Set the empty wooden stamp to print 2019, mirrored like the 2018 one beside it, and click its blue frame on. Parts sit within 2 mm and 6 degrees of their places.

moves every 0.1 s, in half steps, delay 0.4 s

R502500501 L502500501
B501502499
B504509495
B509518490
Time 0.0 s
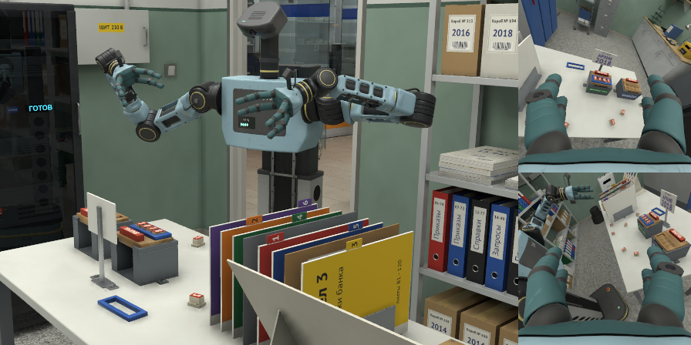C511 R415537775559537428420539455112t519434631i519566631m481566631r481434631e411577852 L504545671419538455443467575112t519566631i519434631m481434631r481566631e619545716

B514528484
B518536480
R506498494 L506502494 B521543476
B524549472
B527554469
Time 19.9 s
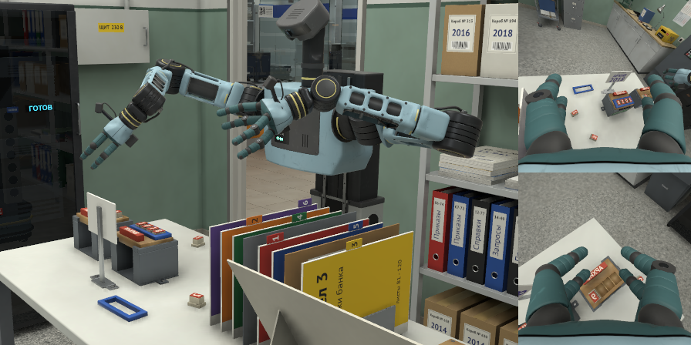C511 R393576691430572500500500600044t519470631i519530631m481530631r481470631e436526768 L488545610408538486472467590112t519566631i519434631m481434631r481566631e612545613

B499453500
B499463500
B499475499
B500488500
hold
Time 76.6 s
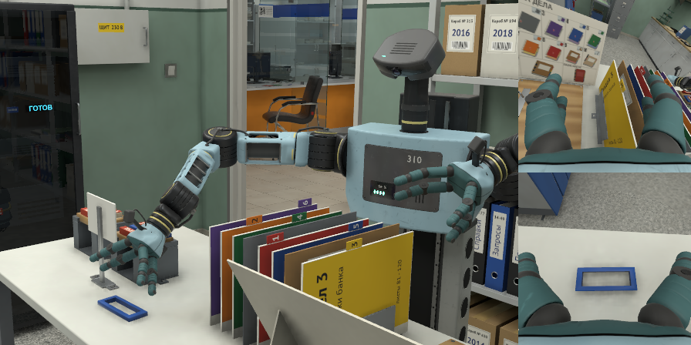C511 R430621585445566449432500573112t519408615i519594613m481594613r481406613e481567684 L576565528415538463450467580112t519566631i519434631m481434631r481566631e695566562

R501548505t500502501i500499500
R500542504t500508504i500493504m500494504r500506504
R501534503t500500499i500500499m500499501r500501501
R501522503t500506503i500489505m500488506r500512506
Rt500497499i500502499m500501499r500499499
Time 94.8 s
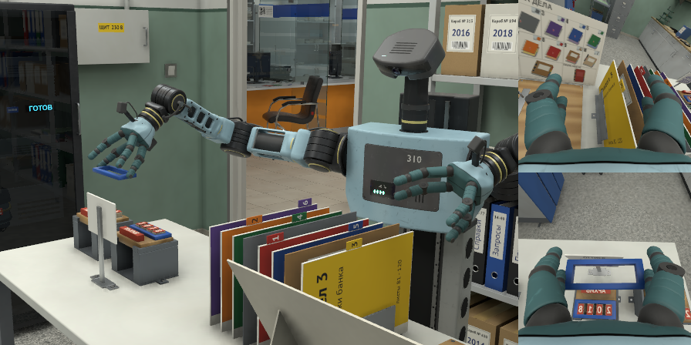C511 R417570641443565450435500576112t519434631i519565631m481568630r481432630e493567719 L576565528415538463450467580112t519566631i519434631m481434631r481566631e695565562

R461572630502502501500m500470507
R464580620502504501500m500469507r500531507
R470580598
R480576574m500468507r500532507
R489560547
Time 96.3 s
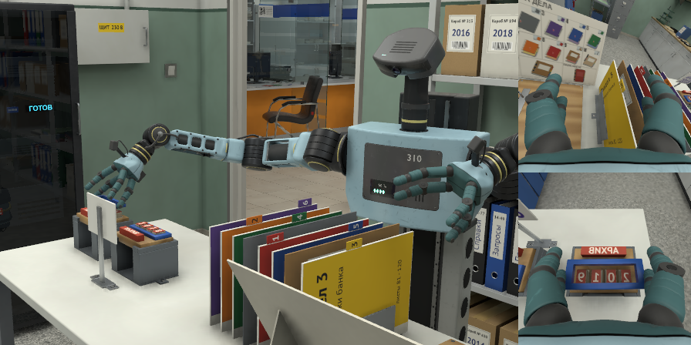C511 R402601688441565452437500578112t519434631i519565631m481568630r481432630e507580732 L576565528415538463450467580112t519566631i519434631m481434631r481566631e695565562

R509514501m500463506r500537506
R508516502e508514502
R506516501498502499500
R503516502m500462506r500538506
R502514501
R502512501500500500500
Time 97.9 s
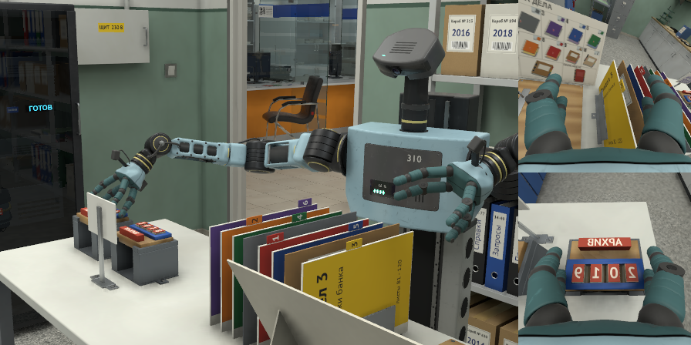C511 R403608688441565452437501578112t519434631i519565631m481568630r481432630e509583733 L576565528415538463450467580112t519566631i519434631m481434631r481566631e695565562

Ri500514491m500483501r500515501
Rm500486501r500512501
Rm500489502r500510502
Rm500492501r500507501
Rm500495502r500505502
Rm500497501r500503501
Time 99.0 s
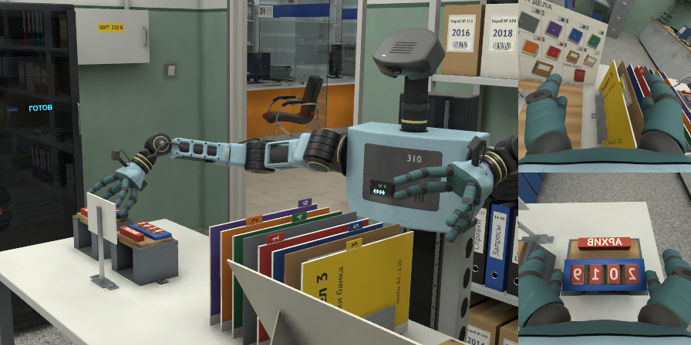C511 R403608688441565452438501578112t519419622i519581621m481569627r481430626e509583733 L576565528415538463450467580112t519566631i519434631m481434631r481566631e695565562

Rr500492496
Rm500506497
hold
hold
R502498501499500502500
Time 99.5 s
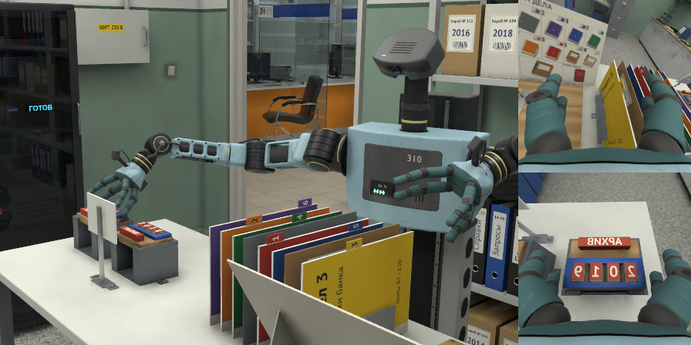C511 R403608688441565452438501578112t519419622i519581621m481577624r481423624e509583733 L576565528415538463450467580112t519566631i519434631m481434631r481566631e695565562

hold
hold
hold
R503488499t500504503i500496504m500496503r500504503
R503480499501500498500
R503478499i500496503m500497502
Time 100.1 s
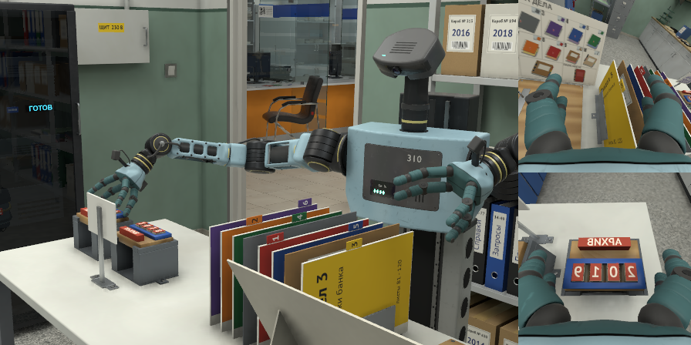C511 R403608688441565452438501578112t519419622i519581621m481582622r481419622e509583733 L576565528415538463450467580112t519566631i519434631m481434631r481566631e695565562

R502482501t500504502i500495502m500494503r500505502
Rt500501500i500499500m500499500r500501500
Rm500499500
hold
Rr500499500
Rr500499500
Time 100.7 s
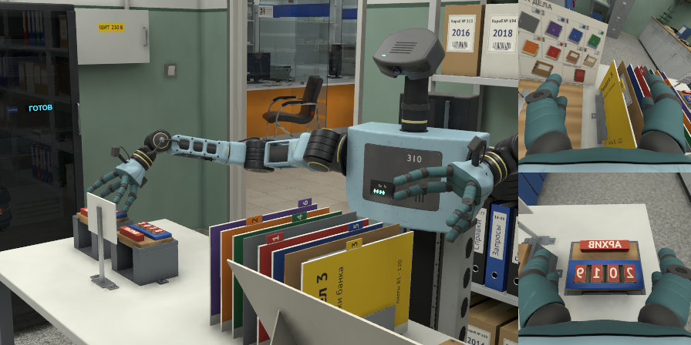C511 R403605688441566452438501578112t519423625i519577625m481578624r481423625e509582733 L576565528415538463450467580112t519566631i519434631m481434631r481566631e695565562

hold
Rt500511506i500489506m500490506r500510506
Rt500511507r500511507
Rt500510506i500489506m500490506r500511506
Rt500509502i500490503m500490503r500511503
Rt500506502i500493503m500492503r500510503
Rt500525504i500464505m500463506r500538504
Rt500508502i500488503m500487503r500512503
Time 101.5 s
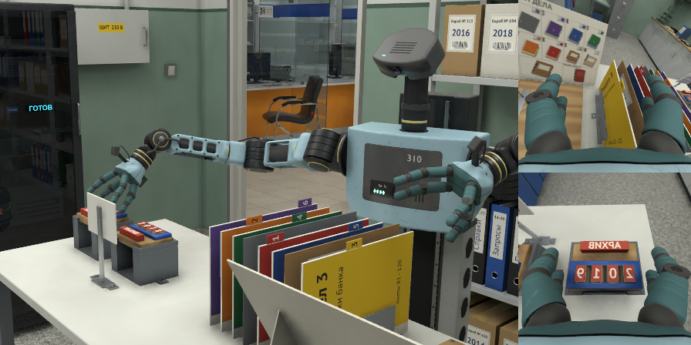C511 R403604688441566452438501578112t519432630i519568629m481569629r481431629e508582733 L576565528415538463450467580112t519566631i519434631m481434631r481566631e695565562

Rt500525502i500461500m500461500r500538500
R502502501t500514500i500476498m500471499r500527499
Rt500487497i500518496m500513496r500485496
R500512500m500523494r500472494
R496516500i500531496m500532492r500465492
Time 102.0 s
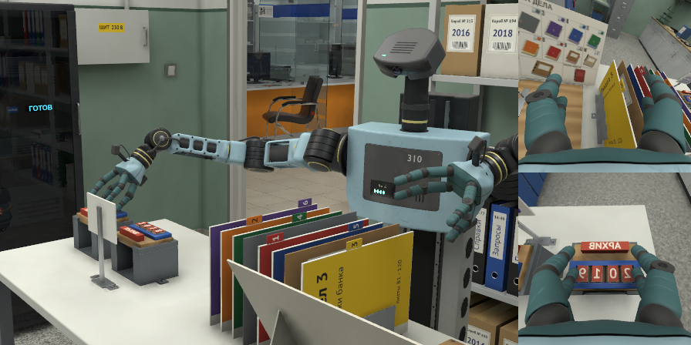C511 R403604688441565452437501578077t519451634i519544635m481550635r481451635e508582733 L576565528415538463450467580112t519566631i519434631m481434631r481566631e695565562

R496514500500500500500t500493498m500529491r500473493
R497520498m500533490r500470491
R497526498m500536489r500467490
R497532501m500539488r500464489
R495538501m500541486r500460487
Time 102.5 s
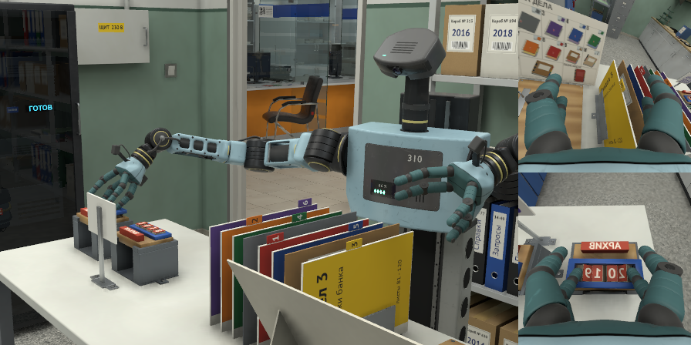C511 R403604688441565453438500578100t519441632i519557632m481543634r481457634e509582733 L576565528415538463450467580112t519566631i519434631m481434631r481566631e695565562

R494542503m500543484r500456485
R494546503m500546482r500453483
R492548505m500548480r500449480
Rm500550478r500446478
Rm500552476r500443475
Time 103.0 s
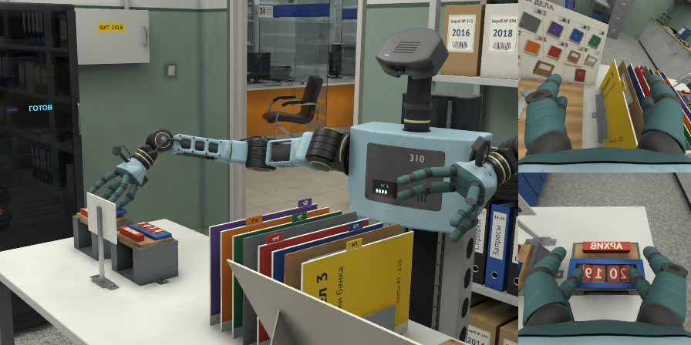C511 R404604688440564452437499578104t519440631i519560631m481545633r481459634e509582733 L577565528415537463451466580112t519566631i519434631m481434631r481566631e695565562

R490546506m500553475r500442473
Rm500554474r500442472
R487510502501500498500t500502500i500498500m500553475r500443473
R487512502501500498500m500553474r500443471
Ri500498500r500444471
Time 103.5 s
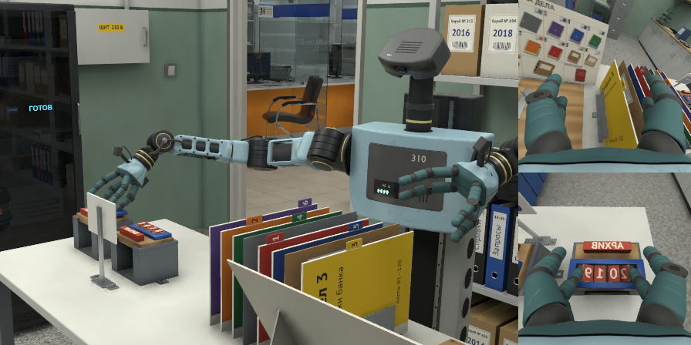C511 R404604687440564453437498578104t519440631i519560631m481545633r481459634e509582733 L578565528415537463451466580112t519566631i519434631m481434631r481566631e695565562

Rr500447472
Rr500448475
R496512500r500448476
R497508501r500447476
Rr500446475
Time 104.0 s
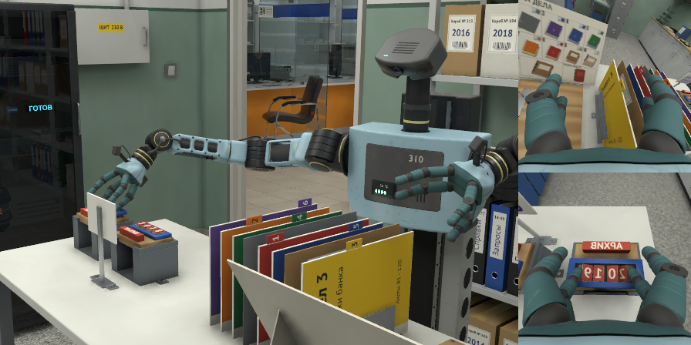C511 R404604688441565452436500577100t519442631i519558631m481543633r481457635e508582733 L576565528415537463451467580112t519566631i519434631m481434631r481566631e694566562

R497504501r500445475
Rr500445475
R499502502
R499500502
R502500501
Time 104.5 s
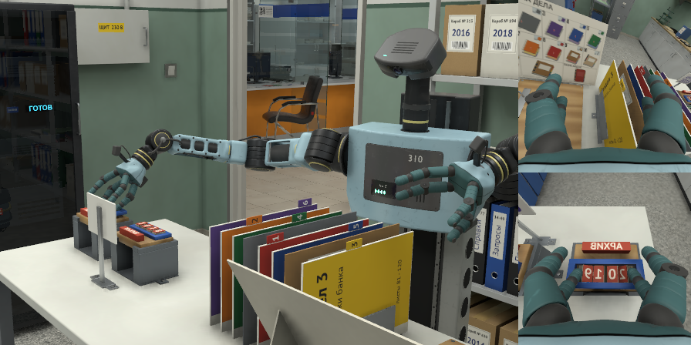C511 R404604687440565452437499578100t519442631i519558631m481543633r481458633e509581733 L576565528415538463450467580112t519566631i519434631m481434631r481566631e695565562

R502500501
hold
Rm500554475
R498506503498502499500
R495510504499502497500
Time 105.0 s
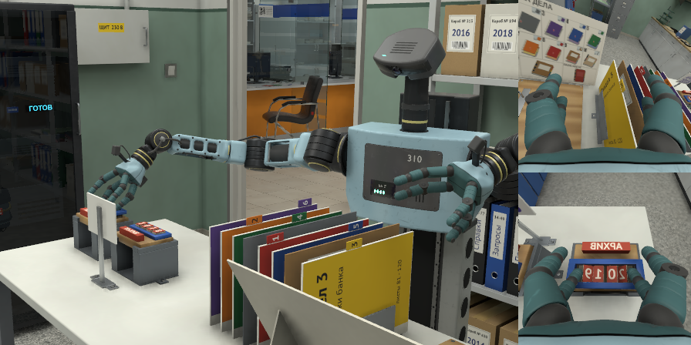C511 R403604687441565452437499578100t519442631i519558631m481543633r481458633e509581733 L576565528415538463450467580112t519566631i519434631m481434631r481566631e695565562

R495508504
R496504502
R496504502
hold
L499500502
hold
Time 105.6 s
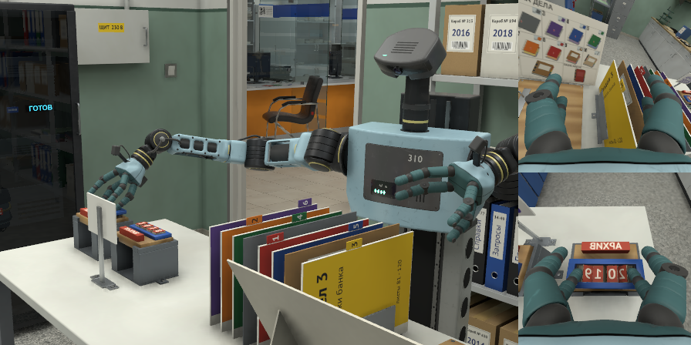C511 R403604688441565452437500578100t519442631i519558631m481543633r481458633e508581733 L576565528415538463450467580112t519566631i519434631m481434631r481566631e695565562

hold
Rt500495500i500505500m500558472r500441472
Rt500483495i500517495m500566461r500434461
Rt500484494m500567459r500434459
R496508500m500567457
R496512500i500506497
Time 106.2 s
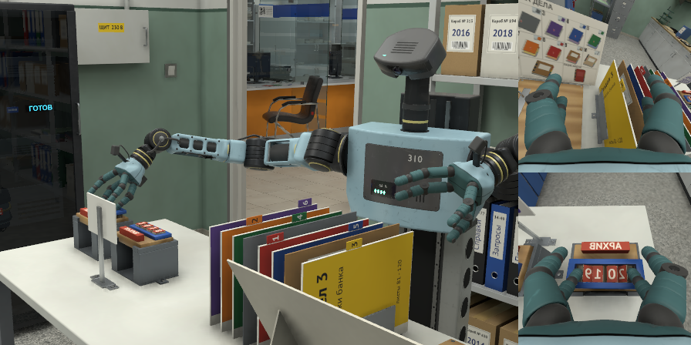C511 R403604688441565452437500578100t519442631i519558631m481543633r481458633e508581733 L576565528415538463450467580112t519566631i519434631m481434631r481566631e695565562

R496516500
R496524500
R496530500
R495532501
R493534500
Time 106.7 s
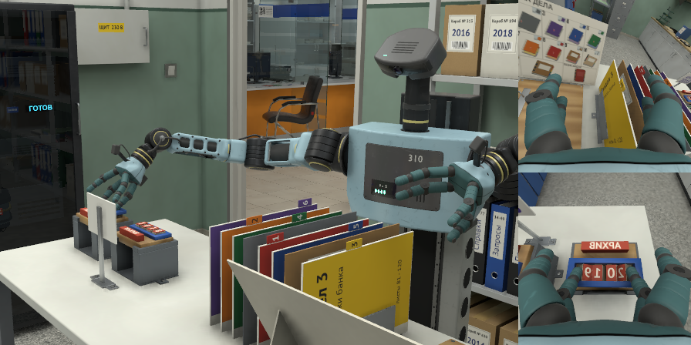C511 R403604688441565452437500578112t519425626i519574626m481542637r481457637e508581733 L576565528415537463450467580112t519566631i519434631m481434631r481566631e695565562

hold
hold
hold
hold
hold
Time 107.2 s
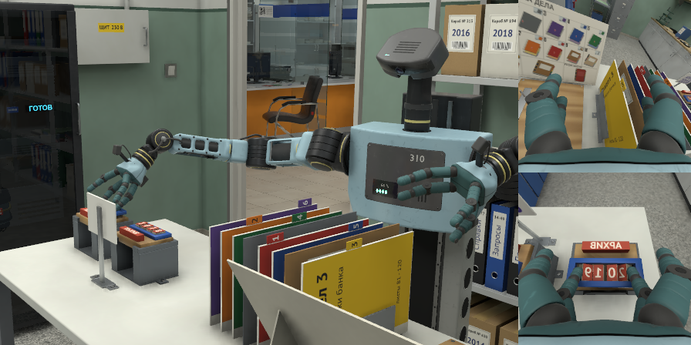C511 R404604688440564452437499578112t519425626i519575626m481543637r481457637e509581733 L577565528415537463450466580112t519566631i519434631m481434631r481566631e695565562

hold
Rt500509505i500495503m500534488r500466488
R492534502499500497500t500509506m500525493r500475493
Rt500503502m500522494r500478494
R492534502t500503502i500496503m500521495r500478495
Ri500496502m500520495r500478495
Ri500495503r500478496
R492530502m500523495r500472494
R494528503i500498501m500527494r500468493
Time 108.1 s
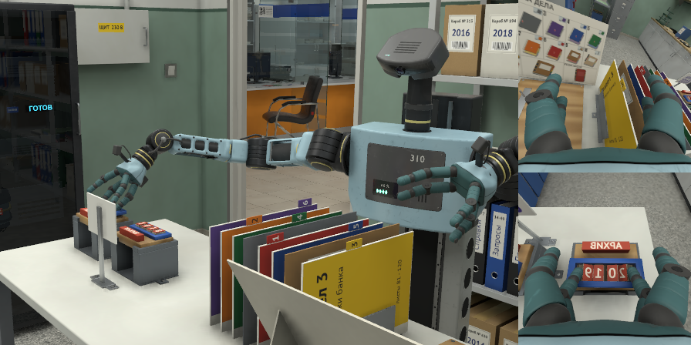C511 R404604688440564452437499578112t519432630i519571628m481544636r481458636e509581733 L577565528415537463450466580112t519566631i519434631m481434631r481566631e695565562

R494526503m500530492r500464490
Rm500535490r500460488
R493524500m500539487r500457484
Rm500543485r500453482
R493526500m500547481r500452479
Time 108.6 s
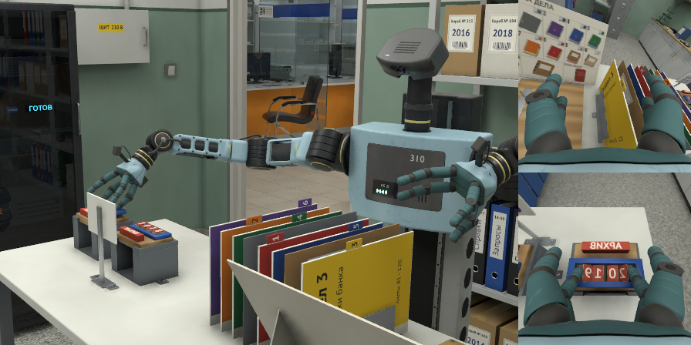C511 R404604688440564452437499578112t519434631i519566631m481543635r481458636e509581733 L577565528415537463451466580112t519566631i519434631m481434631r481566631e695565562

Rm500551477r500448476
Rm500552476r500447475
Rm500554473r500445471
R493528500m500557470r500442468
R493530500m500558468
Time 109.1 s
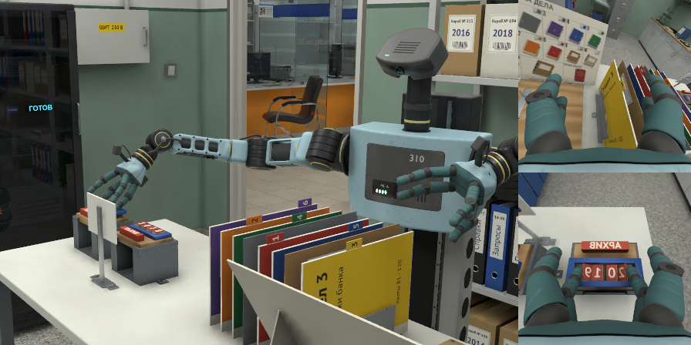C511 R404604688440564452437499578112t519434631i519566631m481543637r481457638e509581733 L577565528415537463451467580112t519566631i519434631m481434631r481566631e695565562

R493532500m500558468
R493534500m500558468
hold
hold
Rt500494497i500506497m500564459r500435459
Rt500485491i500515491m500569449r500430449
Rt500486491i500514491
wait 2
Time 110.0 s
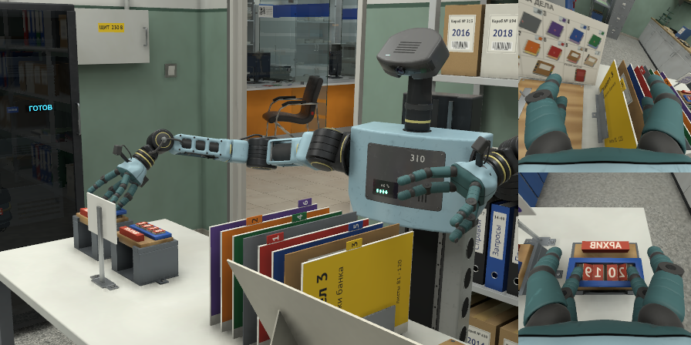C511 R404604688439564452437499578112t519434631i519566631m481543638r481458638e509581733 L577565528415537463451466580112t519566631i519434631m481434631r481566631e695565562

hold
Ri500501499
hold
hold
hold
hold
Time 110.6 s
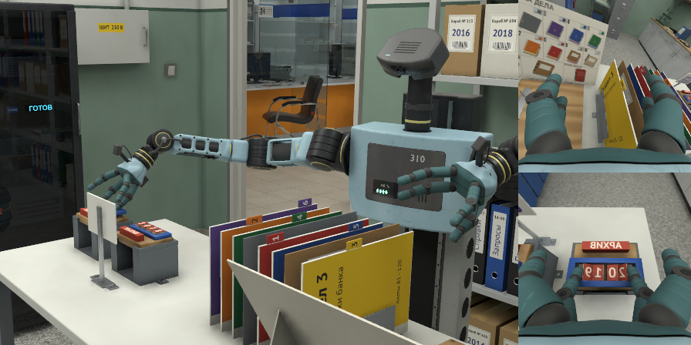C511 R404604688440564452437499578112t519419622i519581621m481544638r481458638e509581733 L577565528415537463451466580112t519566631i519434631m481434631r481566631e695565562

hold
hold
R490534501499500497500
Rm500568450
hold
hold
hold
hold
hold
hold
hold
hold
R491534499500500496500
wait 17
Rm500568451
hold
hold
hold
hold
hold
hold
hold
hold
hold
hold
Rm500568451
Rm500568451
Rm500568451
Rm500568451
Rm500568451
Rm500568451
Rm500568451
Rm500568451
Rm500568451
Rm500568451
Rm500568451
Rm500568451
Rm500568451
Rm500568451
Rm500568451
Rm500568451
Rm500568451
Rm500568451
hold
hold
hold
Rm500568452
hold
hold
Rm500568452
hold
Rm500568451
Rm500568451
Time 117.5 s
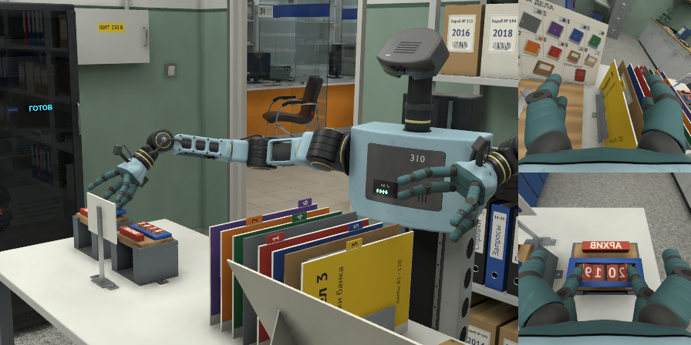C511 R404604688440564452437499578112t519419622i519581621m481543637r481458638e509581733 L577565528415537463451466580112t519566631i519434631m481434631r481566631e695565562

Rm500568451
Rm500569450
hold
hold
Rm500569449
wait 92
Rt500502501i500499501m500565458r500434457
Rt500512508i500488508m500532489r500466489
Rt500512508m500525493r500474492
Rt500512507i500488507m500522493r500476493
R492534502t500513504i500488505m500522495r500476494
Rt500512502i500489503m500521495
Rt500513501i500490502
Rt500510500i500487501
Rt500499500i500498501m500515496r500483496
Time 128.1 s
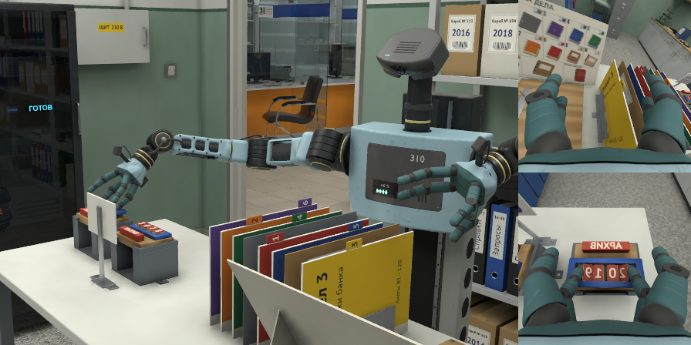C511 R404604688440564452437499578112t519432630i519569629m481544636r481458636e509581733 L577565528415537463451466580112t519566631i519434631m481434631r481566631e695565562

Rt500499501i500495502m500508498r500489497
Rt500503501i500492502m500503498r500495498
Rt500507501i500489502m500501499r500497499
hold
Ri500495501
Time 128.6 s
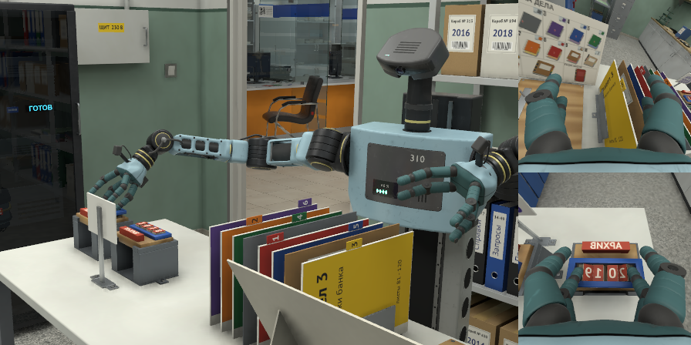C511 R404604688440563452437499578095t519445632i519556632m481543635r481458636e509581733 L577565528415537463450466580112t519566631i519434631m481434631r481566631e695565562

hold
hold
hold
hold
hold
hold
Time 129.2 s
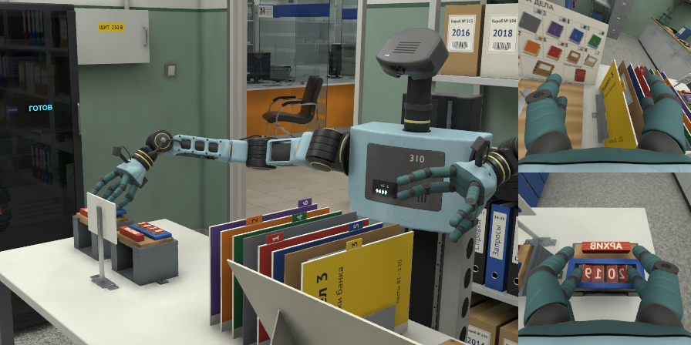C511 R403604688440564452437499578079t519451633i519546634m481543634r481458634e509581733 L577565528415537463450466580112t519566631i519434631m481434631r481566631e695565562

hold
hold
hold
hold
hold
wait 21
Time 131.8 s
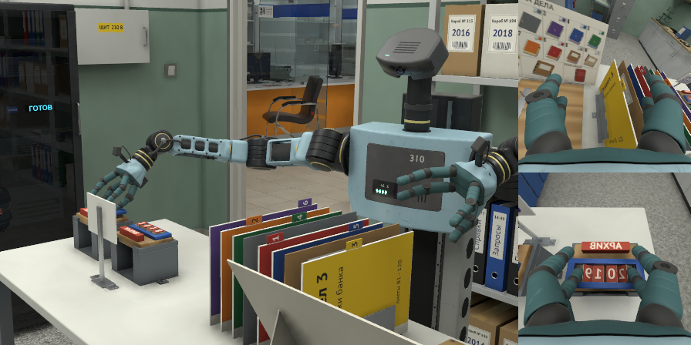C511 R403604688439564452437499578079t519451633i519546634m481542634r481458634e509581733 L577565528415537463450466580112t519566631i519434631m481434631r481566631e695565562

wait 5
R494526503
R494520503
R494514503
R496508502e501506498
R496504502
R497500501
R497496501
R499494502
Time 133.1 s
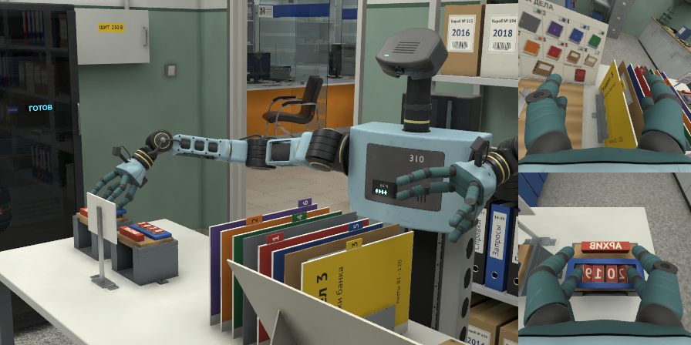C511 R403604688440564452437499578079t519451633i519546634m481542634r481458634e509581733 L577565528415537463450467580112t519566631i519434631m481434631r481566631e695565562

R500492500t500506500i500494499m500497499r500504499
R500490500
R502490501
R502490501t500505499i500494498m500495498r500505498
R503492502t500493498i500510497m500512498r500489497
